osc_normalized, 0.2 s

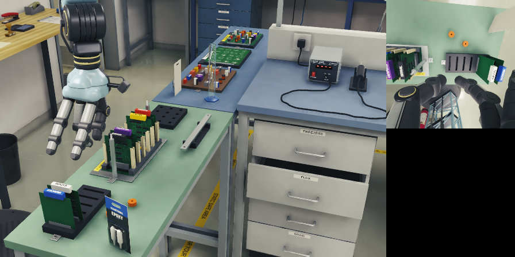R 389 -436 926, -5 -6 -100, -65 -76 7, 16, tips 0 -21 176, 30 121 160, 0 18 178, -30 124 157. Camera 258 -1472 1470, 32 83 -46, 93 -36 0

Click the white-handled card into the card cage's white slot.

[-0.223, -0.187, -0.001, 0.000, 0.000, 0.000, 0.80, 0.000, 0.000, 0.000, 0.000, 0.009, -0.004, 0.000, 0.000, 0.000, 0.000, 0.000, 0.000]
